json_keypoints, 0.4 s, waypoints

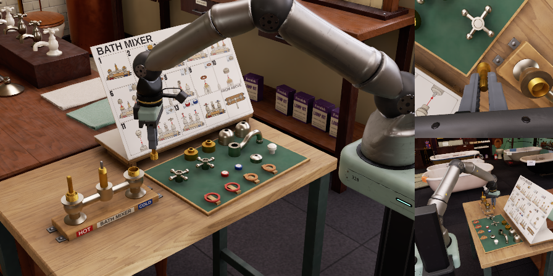R 443 -473 952, -1 0 -100, 70 71 -1, 10. Base. Camera 1186 677 1680, -56 -69 -47, -77 64 -1
{"arm": {"points": [443.7, -472.5, 1071.5, 432.5, -483.5, 951.6, 453.5, -462.2, 951.4]}, "base": [0.0, 0.0, 0.000]}

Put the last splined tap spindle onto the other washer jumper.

{"arm": {"points": [518.0, -444.3, 1107.5, 511.1, -451.2, 987.5, 525.2, -437.0, 987.6]}, "base": [-0.2, 0.0, 0.000]}
